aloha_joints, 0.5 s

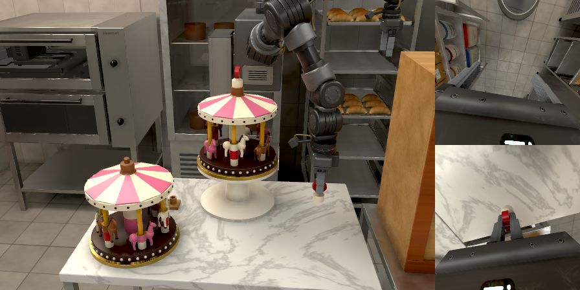R joints -20 120 -40 112 -24 9 113, 267 -633 131, 0 0 -100, 3 100 0, 12. L joints 131 -10 -115 70 -74 48 168, 527 -24 417, 0 0 -100, 0 100 0, 110. Torso joints 880. Base. Camera 162 -1761 755, -16 90 -40, 99 16 -2
[2.280, -0.173, -2.005, 1.225, -1.300, 0.843, 2.928, 1.00, -0.342, 2.100, -0.701, 1.950, -0.419, 0.150, 1.972, 0.11, 0.880, 0.000, 0.000, 0.000]

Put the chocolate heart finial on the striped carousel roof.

[2.280, -0.172, -2.003, 1.228, -1.299, 0.840, 2.931, 1.00, -0.096, 2.200, -1.212, 1.863, -0.207, 0.339, 1.729, 0.08, 0.880, 0.000, 0.000, 0.000]
